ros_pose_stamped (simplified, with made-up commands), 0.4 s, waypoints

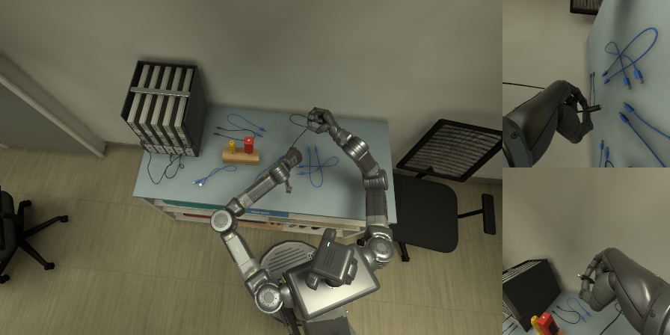R 615 -158 414, 55 68 -48, 83 -42 36, 0, tips 17 34 107, 19 55 108, 7 45 62, -10 43 56, -22 42 51. L 589 -111 143, 62 -6 -78, -4 99 -11, 0, tips 17 -37 105, 20 -51 108, 6 -45 63, -10 -42 56, -22 -42 51. Base. Camera 167 253 1354, 33 -13 -93, -35 -94 1
right_pose: {position: {x: 0.6145, y: -0.1578, z: 0.4138}, orientation: {x: -0.679, y: -0.526, z: -0.498, w: 0.118}}
right_gripper: {position: 0.0005}
right_thumb: {thumb_x: 0.0169, thumb_y: 0.0343, thumb_z: 0.1066}
right_index: {index_x: 0.0187, index_y: 0.0546, index_z: 0.1077}
right_middle: {middle_x: 0.0066, middle_y: 0.0449, middle_z: 0.0621}
right_ring: {ring_x: -0.0100, ring_y: 0.0432, ring_z: 0.0560}
right_little: {little_x: -0.0220, little_y: 0.0420, little_z: 0.0512}
left_pose: {position: {x: 0.5891, y: -0.1111, z: 0.1430}, orientation: {x: -0.034, y: 0.944, z: -0.044, w: 0.326}}
left_gripper: {position: 0.0000}
left_thumb: {thumb_x: 0.0171, thumb_y: -0.0366, thumb_z: 0.1054}
left_index: {index_x: 0.0200, index_y: -0.0513, index_z: 0.1076}
left_middle: {middle_x: 0.0065, middle_y: -0.0446, middle_z: 0.0631}
left_ring: {ring_x: -0.0101, ring_y: -0.0422, ring_z: 0.0560}
left_little: {little_x: -0.0219, little_y: -0.0419, little_z: 0.0506}
base: {forward: 0.0000, left: 0.0000, turn_left: 0.000}

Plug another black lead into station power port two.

right_pose: {position: {x: 0.6168, y: -0.1947, z: 0.2831}, orientation: {x: -0.699, y: -0.509, z: -0.464, w: 0.191}}
right_gripper: {position: 0.0000}
right_thumb: {thumb_x: 0.0173, thumb_y: 0.0397, thumb_z: 0.1044}
right_index: {index_x: 0.0198, index_y: 0.0486, index_z: 0.1038}
right_middle: {middle_x: 0.0066, middle_y: 0.0442, middle_z: 0.0626}
right_ring: {ring_x: -0.0101, ring_y: 0.0435, ring_z: 0.0559}
right_little: {little_x: -0.0216, little_y: 0.0420, little_z: 0.0511}
left_pose: {position: {x: 0.5631, y: -0.1061, z: 0.1645}, orientation: {x: -0.160, y: 0.981, z: -0.006, w: 0.111}}
left_gripper: {position: 0.0003}
left_thumb: {thumb_x: 0.0184, thumb_y: -0.0473, thumb_z: 0.0995}
left_index: {index_x: 0.0212, index_y: -0.0404, index_z: 0.1003}
left_middle: {middle_x: 0.0065, middle_y: -0.0446, middle_z: 0.0630}
left_ring: {ring_x: -0.0106, ring_y: -0.0417, ring_z: 0.0567}
left_little: {little_x: -0.0215, little_y: -0.0419, little_z: 0.0505}
base: {forward: 0.0000, left: 0.0003, turn_left: 0.000}
